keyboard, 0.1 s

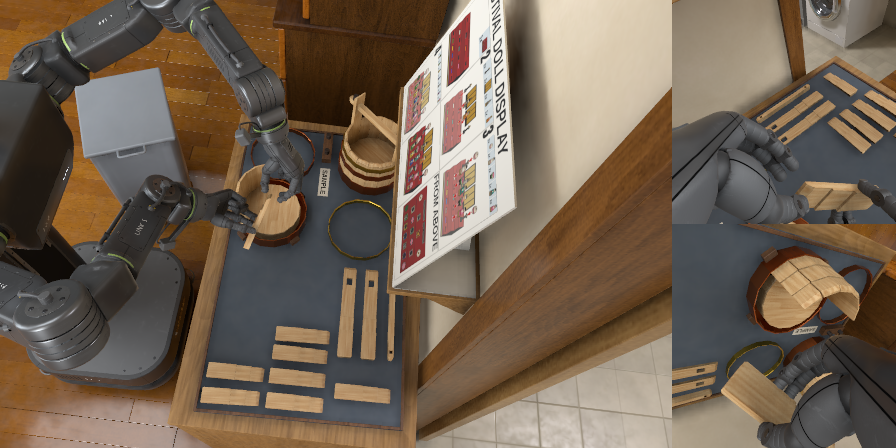R -107 955 486, 92 28 -28, 3 65 76, 26, tips 13 20 104, 20 58 106, 6 58 105, -8 35 48, -18 34 43. L -62 888 528, -36 88 -30, -92 -28 28, 20, tips 12 -23 105, 20 -56 106, 5 -56 105, -8 -33 55, -18 -33 50. Base. Camera 1183, 6 89 46, 100 -6 0

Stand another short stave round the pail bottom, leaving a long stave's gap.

R> x14 L> s1
